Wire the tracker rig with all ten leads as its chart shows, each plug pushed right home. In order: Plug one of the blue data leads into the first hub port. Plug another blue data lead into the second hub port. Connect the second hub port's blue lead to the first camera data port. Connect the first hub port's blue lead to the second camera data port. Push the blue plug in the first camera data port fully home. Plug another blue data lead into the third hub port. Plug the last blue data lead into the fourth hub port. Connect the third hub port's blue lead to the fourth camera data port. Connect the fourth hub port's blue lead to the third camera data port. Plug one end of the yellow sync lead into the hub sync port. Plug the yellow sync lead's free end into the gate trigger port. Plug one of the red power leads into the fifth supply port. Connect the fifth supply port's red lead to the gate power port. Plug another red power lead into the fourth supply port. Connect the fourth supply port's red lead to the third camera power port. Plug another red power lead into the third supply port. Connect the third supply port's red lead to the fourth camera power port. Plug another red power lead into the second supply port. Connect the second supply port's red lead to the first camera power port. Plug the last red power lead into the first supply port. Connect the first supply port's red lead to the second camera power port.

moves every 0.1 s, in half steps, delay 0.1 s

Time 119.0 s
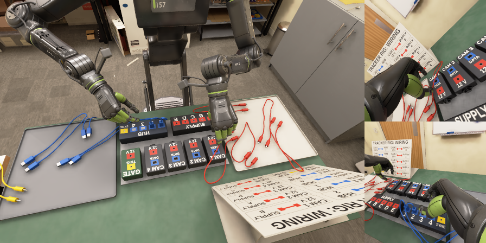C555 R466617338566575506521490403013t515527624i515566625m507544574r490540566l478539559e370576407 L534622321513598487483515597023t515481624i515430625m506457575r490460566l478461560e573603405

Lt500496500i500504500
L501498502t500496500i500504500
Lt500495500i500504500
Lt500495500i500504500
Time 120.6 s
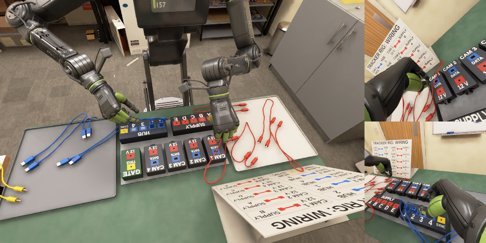C555 R466617338566575506521489403013t515527624i515566625m507544574r490540566l478539559e370576407 L535622321512598488481514597000t515461625i517448626m506457575r490460566l478461560e574603405

Lt504467483i506534481m500500497r500500497
Lt503476489i505525488m500500497r500500497l501499497
Lt502487494i502514494m500500497r500500497l501499497
L501500502t503497499i501503499m500500497r500500497
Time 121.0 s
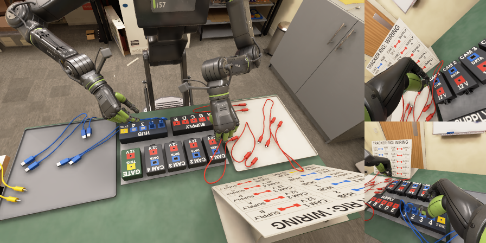C555 R466617338566575506521489403013t515527624i515566625m507544574r490540566l478539559e370576407 L535622321512598488481515597000t513459624i517451625m506457571r490460563l479460556e574603405

L501510502t502498499i501501500m500500497r500500497l500500498
L499522503m500500497r500500497l500500498
L499538503t501498499r500499498l500499499
L498550501
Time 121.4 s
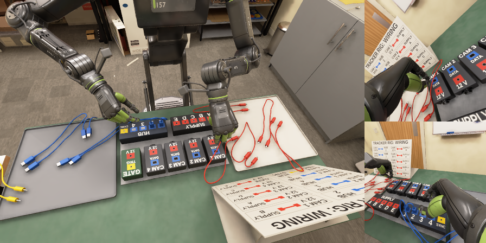C555 R466617338566575506521489403013t515527624i515566625m507544574r490540566l478539559e370576407 L535626321512598488481514597000t514460624i518449626m506456568r490460560l479460554e573604406

L501548502r500499500
L501538502r500499501l500500501
L508526497m500500501
L515514493
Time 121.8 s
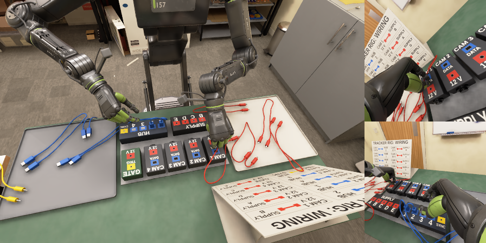C555 R466617338566575506521489403013t515527624i515566625m507544574r490540566l478539559e370576407 L535636320512598488481514597000t514461624i518449626m506457567r490459560l479459554e572607409

R501498502 L524506490t501497499
L534506486t503477489i505522488
L538506481t506460475i509541470m500500499
L538504481t509451463i513548456m500499498r499500498l500500498
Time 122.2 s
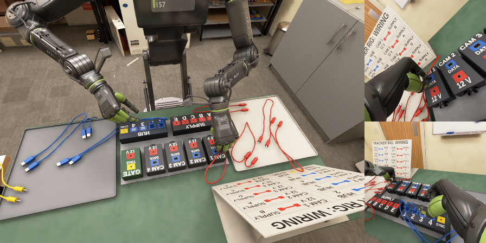C555 R466617339566575506521489403013t515527624i515566625m507544574r490540566l478539559e370577407 L539637317512598487481515597000t514458623i517450625m506457568r490458560l478459555e574606409

L534506483m500500497r499500497
L534508486t513464472i509533468m500500497l500499498
L531508490t511476483i502509493m500501499r500499498l500499498
L529512494r500499498e514492500
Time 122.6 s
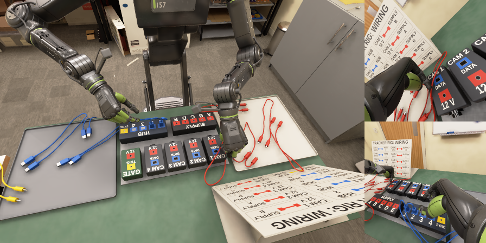C555 R466617338566575506521490403013t515527624i515566625m507544574r490540566l478539559e370576407 L547639313512598488481514597000t510438612i523479608m506452565r490458558l478458552e577604409

L522512498i503512488
L518514503t511476482i503513487m501502500r500499499
L508510502t510477482i504515484
Lt509477483m500502500
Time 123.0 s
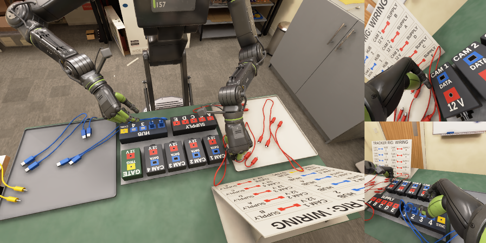C555 R466617338566575506521490403013t515527624i515566625m507544574r490540566l478539559e370576407 L551641313512599488481514597000t512436612i522477610m506450566r490457556l478458551e579604409

Lt509478483
L500496504i504515485m500502500
hold
L502496499
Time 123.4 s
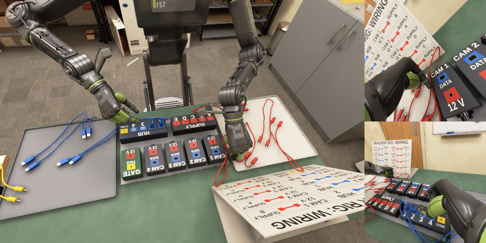C555 R466617338566575506521489403013t515527624i515566625m507544574r490540566l478539559e370576407 L551641313512598488481515597000t512435612i522477610m506450567r490457556l478458551e579604410

L501494497t508479484i504517483m500502500
L497486495
L493476493i504517482
L494464490i505518481
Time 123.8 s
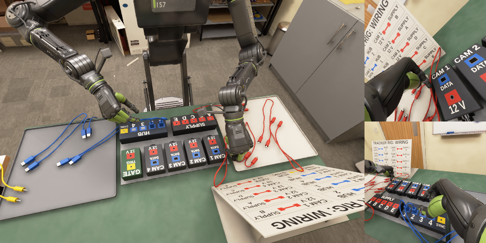C555 R466617338566575506521490403013t515527624i515566625m507544574r490540566l478539559e370576407 L550638312512598488481514597000t512435612i522476611m506449567r490457556l478458551e578603408

L496452493
L498440497i504516483
L499432498
L500432500i504515485
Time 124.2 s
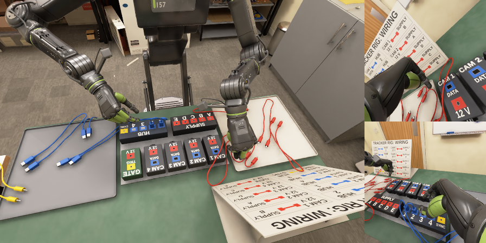C555 R466617338566575506521489403013t515527624i515566625m507544574r490540566l478539559e370576407 L549626310512598487481515597000t512435612i522477610m506449567r490457556l478458551e578600404

L500432500t506485489i503510492m500501499r500499498l500499498
L500442500t502527512i496471516m500506506r500502507l501502506
L501460502t501527512m500507507r500503510l501503509
L501476502e505488490
